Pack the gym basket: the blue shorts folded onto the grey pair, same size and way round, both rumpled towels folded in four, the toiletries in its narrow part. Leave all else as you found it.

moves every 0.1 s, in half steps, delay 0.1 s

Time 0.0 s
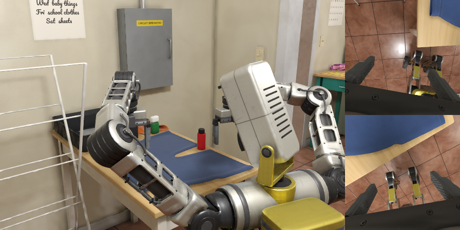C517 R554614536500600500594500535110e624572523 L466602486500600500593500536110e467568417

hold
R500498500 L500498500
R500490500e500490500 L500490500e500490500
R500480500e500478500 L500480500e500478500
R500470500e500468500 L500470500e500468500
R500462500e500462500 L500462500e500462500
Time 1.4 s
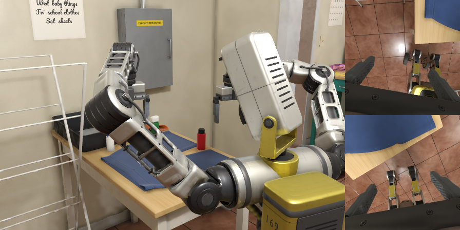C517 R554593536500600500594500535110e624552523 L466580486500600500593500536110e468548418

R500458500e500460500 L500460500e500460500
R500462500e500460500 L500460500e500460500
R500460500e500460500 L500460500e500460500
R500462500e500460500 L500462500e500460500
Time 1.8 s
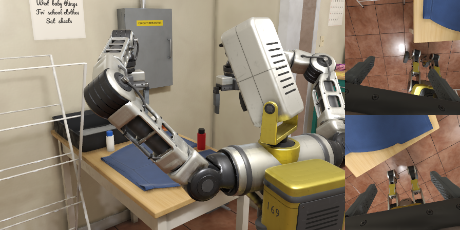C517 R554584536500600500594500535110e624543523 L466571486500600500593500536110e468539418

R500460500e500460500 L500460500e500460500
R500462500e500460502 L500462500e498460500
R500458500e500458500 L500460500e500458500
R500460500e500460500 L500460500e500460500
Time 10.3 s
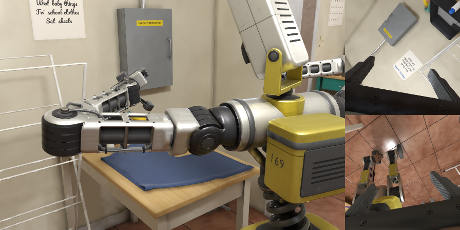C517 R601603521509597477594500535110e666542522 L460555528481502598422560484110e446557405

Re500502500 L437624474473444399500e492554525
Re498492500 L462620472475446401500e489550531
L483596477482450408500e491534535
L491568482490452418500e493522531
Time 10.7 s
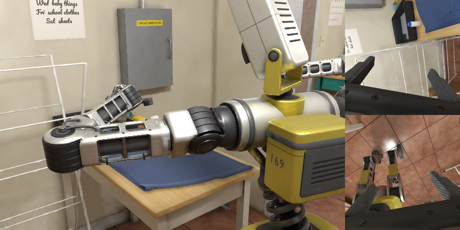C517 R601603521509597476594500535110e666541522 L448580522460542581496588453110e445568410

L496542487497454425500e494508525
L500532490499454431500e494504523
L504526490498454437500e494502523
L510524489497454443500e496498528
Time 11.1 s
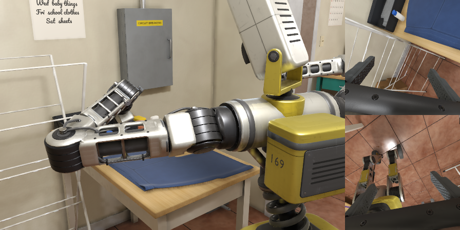C517 R601603520509597477594500535110e666541522 L447590519465566567559571461110e443571416

L514518488494454446500e494494523
L514512488494456450500e496490526
L516510488493458456500e496488524
L516506486490460462500e496486524
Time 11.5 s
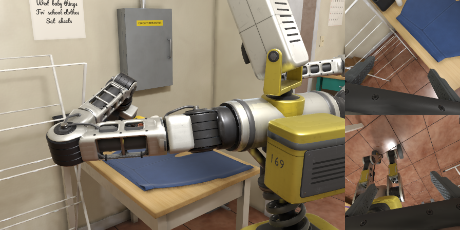C517 R601603520509597476594500535110e666541522 L450593517472579555588543482110e442570422

L517502484489462466500e498486524
L517498484490464470500e497484520
L515496484490466474500e498486516
Re500500500 L512494486489468478500e500484516
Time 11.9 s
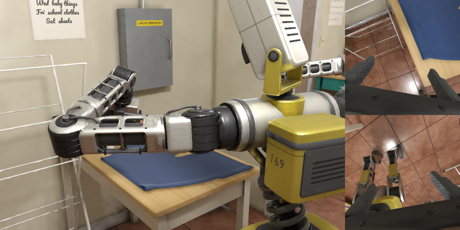C517 R601603521509597477594500535110e666541522 L454594514481590540598516511110e442567426

L510494485489470482500e500484512
L510494485490474484500e502486514
L510494487492478487500e501488508
L508492489493480491500e501486506
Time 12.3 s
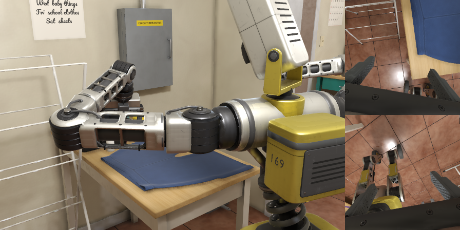C517 R601603521509597476594500535110e666541522 L456592511486594531596505529110e442563429

L504492490493484493500e501486506
L503494492495488493500
L503496494497490495500
L502498498498494498500
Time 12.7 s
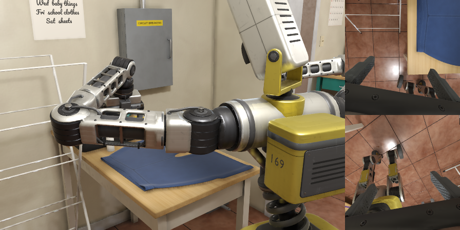C517 R601603521509597477594500535110e666541522 L458591508489596524591500542110e442561430

hold
L500500500
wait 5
L500502498
hold
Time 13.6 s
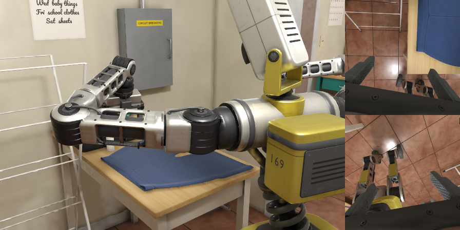C517 R601603521509597476594500535110e666541522 L458591508489597523590500543110e442561431

hold
hold
R498500500498502500500
R490500496498504502500
R481498493497508506500
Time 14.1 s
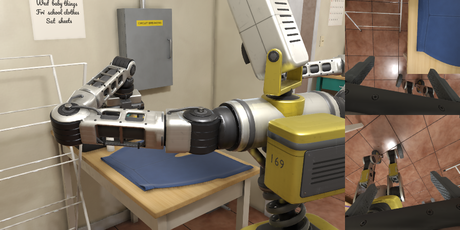C517 R600603520509597476594500534110e666541522 L458591508489597523590500543110e442561430

R470496487493514509500
R458494481490522513500
R447492476486528514500e489494506
R436486472481534515500e484492510
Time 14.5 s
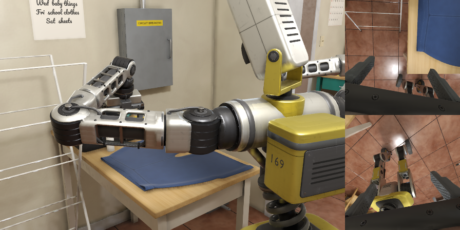C517 R593602517498595469597509522110e665541523 L458591508489597523590500543110e442561430

R424480470477540517500e482494511
R414472466473546518500e482498511
R406462465465552517500e480498513
R398454466457558516500e477500517
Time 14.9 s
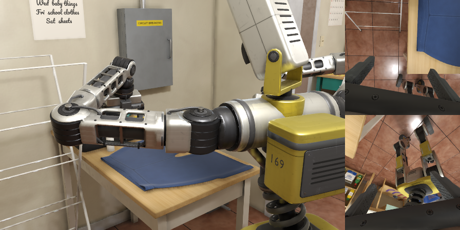C517 R578598511479588458598520493110e661540526 L458591508489597523590500543110e442561430

R393444471451564515500e475500516
R390434477444566512500e473500516
R387424487434570508500
R385418498426572507500
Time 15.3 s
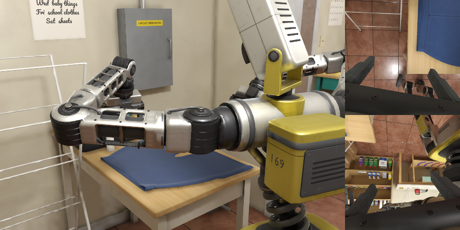C517 R552584504445564446577513437110e655539529 L458591508489597523590500543110e442561430

R389416511418574504500
R395418526411574500500
R402424544403572497500
R410434559396572494500
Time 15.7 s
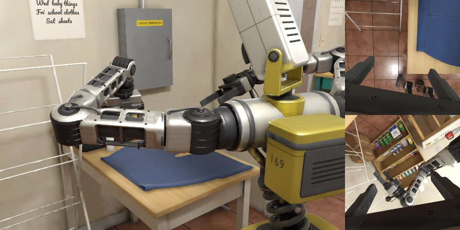C517 R528566507416532455532463413110e647539533 L458591508489597523590500543110e442561431

R418448570392570493500
R432466576390570493500
R443486580388568493500
R457508580386568490500e459518516
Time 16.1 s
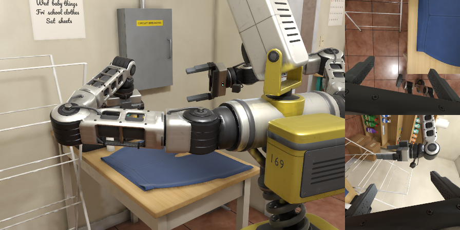C517 R511557522402513487492407464110e638541537 L458591508489597523590500543110e442561431

R470530576388568491500e458512512
R482548566392566489500
R494564552397566488500
R506576537403566487500
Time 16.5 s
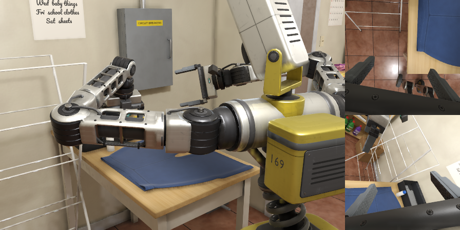C517 R505565538406527522488415551110e629544539 L458591508489597523590500543110e442561430

R517582521411566484500
R527582506420564482500
R536580491428562481500
R541574482435558478500
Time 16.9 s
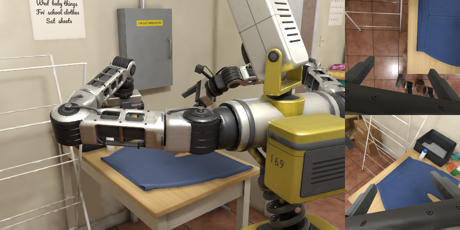C517 R509580541424554536512458590110e620549541 L458591508489597523590500543110e442561430

R542566474443554477500
R546556467451550476500
R546546465459546475500e472512500
R544538464467540475500e474514500
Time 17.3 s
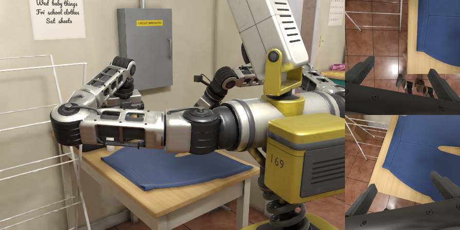C517 R519596535454583531551496586110e614551541 L458591508489597523590500543110e442561430

R540530466473534478500e476510498
R535522469479530481500e482510499
R530516474482524483500
R523510481488518486500
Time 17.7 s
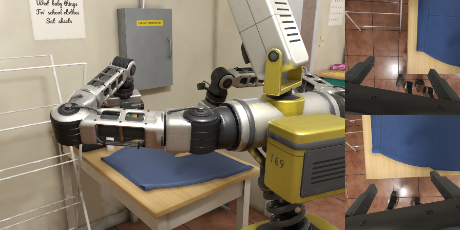C517 R528602527475594523571501571110e609554541 L458591508489597523590500543110e442561430

R516506486491512491500
R509504491495506493500
hold
hold
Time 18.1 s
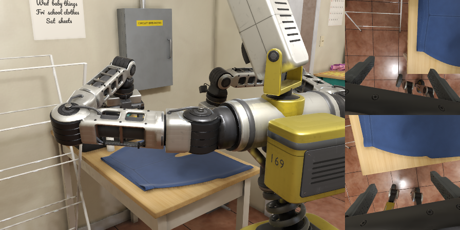C517 R531603525483597519576500565110e607554541 L458591508489597523590500543110e442561430

hold
B500500496
B500500490
B500500482
B500500474
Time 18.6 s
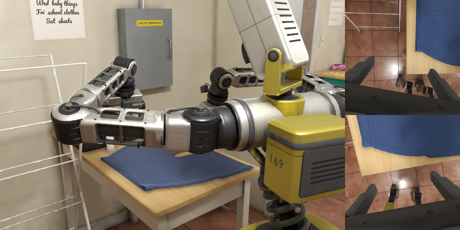C517 R533603526484597520577500564110e608554541 L459591510489597524591500541110e442561432

R502500500 L502500502 B500500466
B500500458
B500500451
B500500446
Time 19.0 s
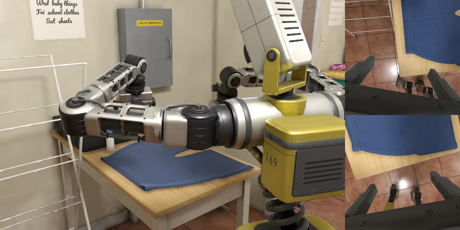C517 R543603530486597522584500555110e619554537 L468591523492597525595500531110e442561446

B500500440
R502500500 B500500435
B500500430
L502498500 B500500426
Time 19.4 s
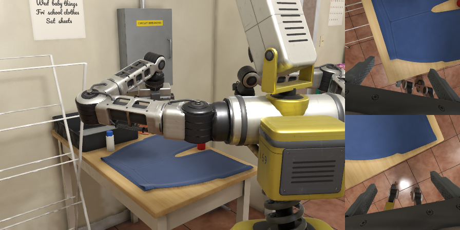C517 R561603534490597524593500538110e636554527 L486591541497597526599500512110e446561469

B500500423
B500500421
L500500500 B500500419
B500500418
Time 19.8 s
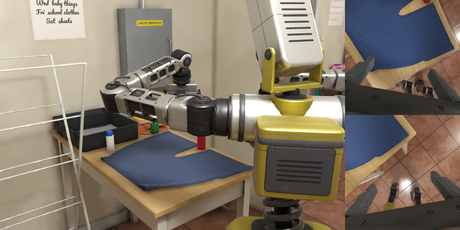C517 R585603534496597525599500515110e655554509 L514591559503597526599500489110e457561498

B500500418
L500500500 B500500419
B500500420
B500500422
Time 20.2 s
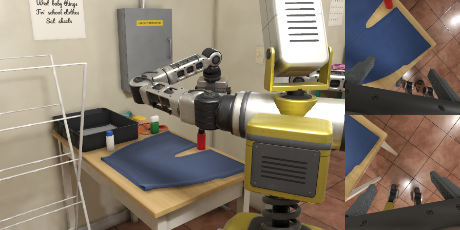C517 R605603529502597526600500493110e671554487 L542591569508597524594500467110e476561525

B500500425
B500500430
B500500434
B500500439
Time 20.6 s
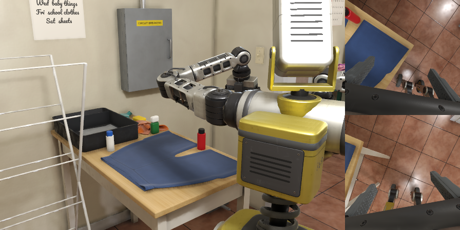C517 R628603518508597524595500468110e679554463 L576591572514597521583500444110e498561545

B500500445
B500500451
L498500500 B500500457
B500500465
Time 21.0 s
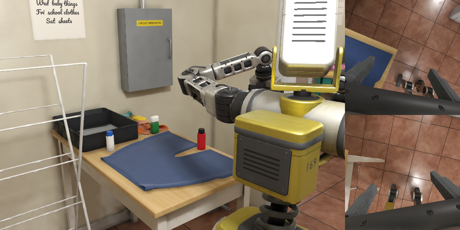C517 R640603508512597523588500453110e682554444 L598591570518597519573500431110e518561556

R498500502 L498500502 B500500473
B500500480
B500500488
L498500500 B501500495
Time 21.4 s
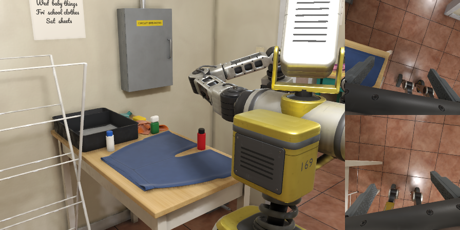C517 R645603503514597522585500447110e682554435 L607591568519597518568500426110e528561560

B506500500
B515500501
B526500501
R504502503 B536500500
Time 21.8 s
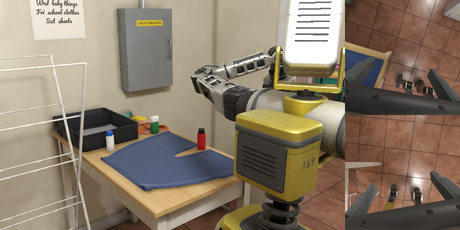C517 R648603505514597522584500446110e684554436 L611590570519596518567500426110e531561562

B545500500
B552500501
B558500501
B562500501
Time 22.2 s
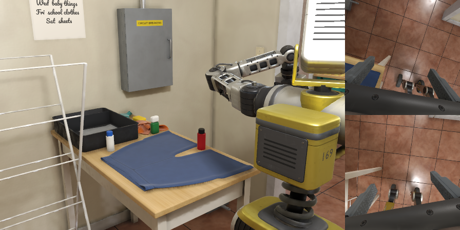C517 R665603517514597522584500446110e699554447 L627591583519597518567500426110e546561574

B565500501
B567500501
B567500501
B565500501
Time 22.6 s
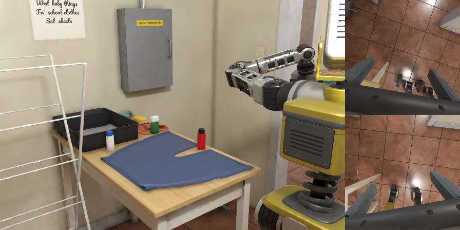C517 R688603535514597522584500446110e722554465 L650591601519597518568500426110e568561591

L500500500 B561500501
B556500501
B549500501
B542500501
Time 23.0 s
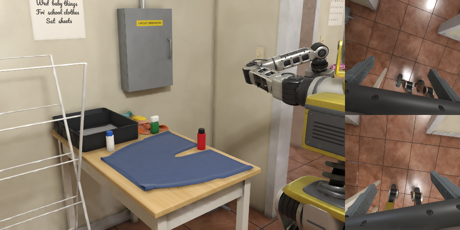C517 R708603552514597522585500447110e744554482 L671591617519597518568500426110e590561607

B533500500
B523500500
B513500500
B505500501
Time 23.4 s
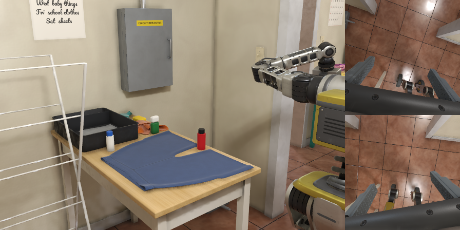C517 R718603559514597522585500447110e756554491 L681591625519597517568500426110e602561617

B503500505
B507500512
B512500519
B517501526
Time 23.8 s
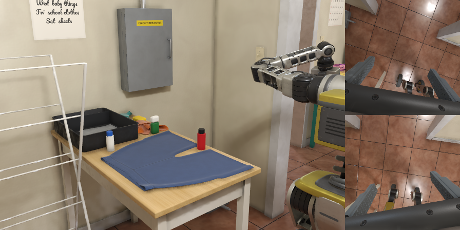C517 R719603563513597522586500449110e758554495 L679591627519597518570500428110e601561617

R500500502 B521501533
L498500502 B525501539
B529501545
B533501551
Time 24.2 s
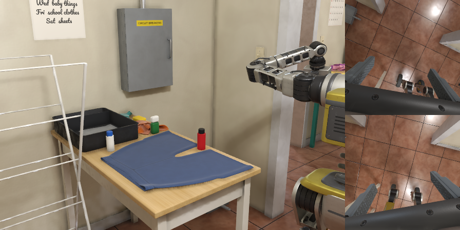C517 R718603576511597523591500458110e764554511 L672591636517597520577500436110e596561618

B536502557
B538502562
R498500502 L498502500 B541503566
B544503570
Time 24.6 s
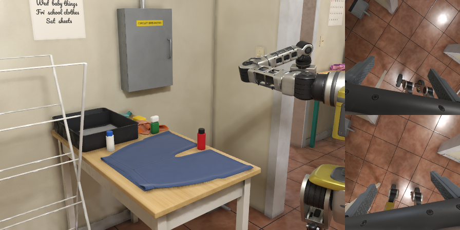C517 R714603599507597525597500475110e770554541 L658591649513597523587500451110e587561618

B546503573
L500500502 B548503576
B550504579
B551504582
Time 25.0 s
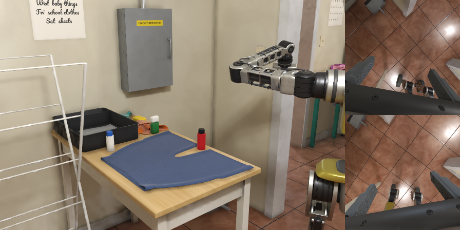C517 R703603626501597526600500498110e771554581 L638591662507597525596500472110e576561615

B551504583
L498500500 B552504583
B552504583
B552504583
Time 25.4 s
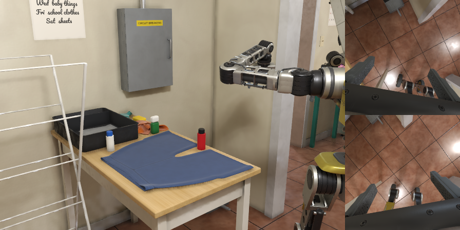C517 R685603652494597525597500523110e761554626 L612591670501597526600500497110e563561610

B551504582
B550504580
B549503578
B547503575
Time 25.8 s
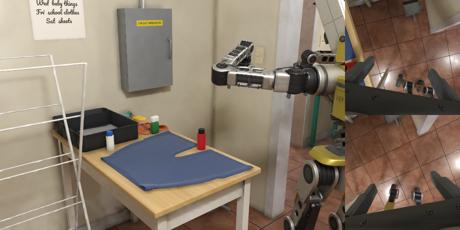C517 R660603672488597523589500546110e741554666 L585591672494597525598500522110e553561601

B545503572
B543503568
B540502564
B537502559
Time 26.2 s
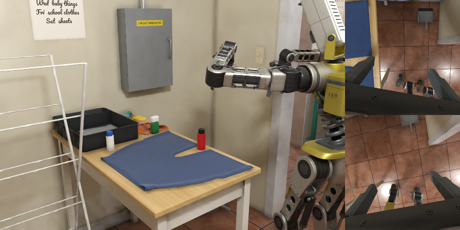C517 R638603683484597520578500562110e715554697 L564591669490597524592500540110e546561592

L502500500 B533502553
B530502548
B526501542
R502500500 B522500536
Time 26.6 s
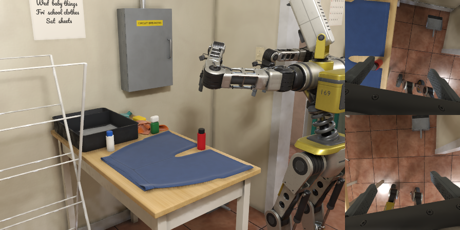C517 R618603689481597517567500575110e691554715 L548591663486597522584500555110e543561584

B518500529
B514500522
L500500500 B510500515
R502500500 L502500502 B505500508
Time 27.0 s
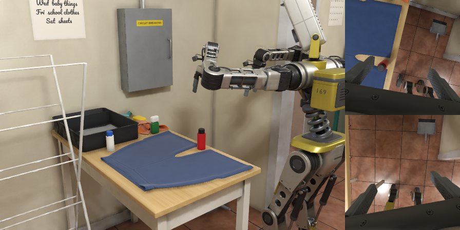C517 R607603691479597515559500581110e677554724 L539591658484597520578500562110e541561579

B504500503
B510500500
B521500499
B533500500
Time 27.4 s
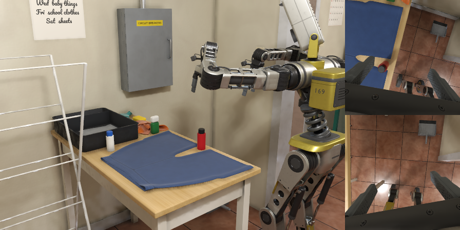C517 R604603693479597515558500581110e674554727 L537590660483596520577500563110e540561580

B543500500
B552500500
B558500500
B563500500
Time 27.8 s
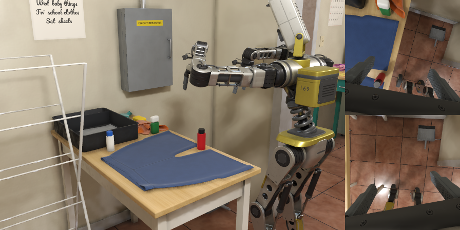C517 R592603710479597515558500581110e664554741 L525591676483597520577500563110e530561595

B565500499
B564500499
B561500500
B557500500
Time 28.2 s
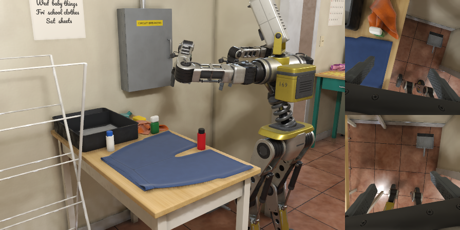C517 R576603734479597515558500581110e649554764 L509591700484597520578500563110e514561618

B550500500
B542500500
B532500500
B521500499
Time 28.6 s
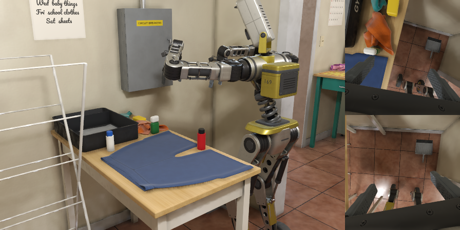C517 R565603750479597515558500581110e636554783 L498591716484597520577500563110e501561637

B509500499
hold
hold
hold
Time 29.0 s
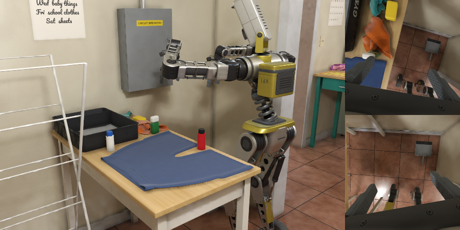C517 R563603754479597515558500581110e633554788 L495591721484597520578500563110e498561642

hold
hold
hold
hold
B507500500
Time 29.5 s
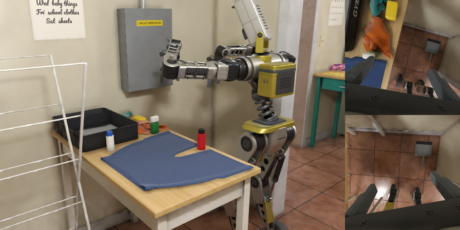C517 R563603754479597515558500581110e633554788 L495591721484597520578500563110e498561642

B520500501
B536500501
B548500501
B553500501
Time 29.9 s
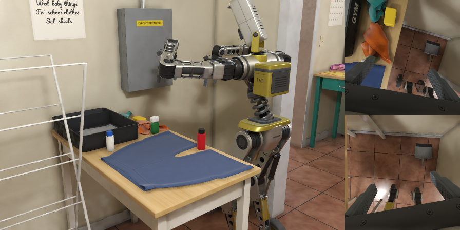C517 R557603763479597515558500581110e628554794 L489591729483596520577500563110e494561648

B551500501
B542500501
B529500501
B512500501
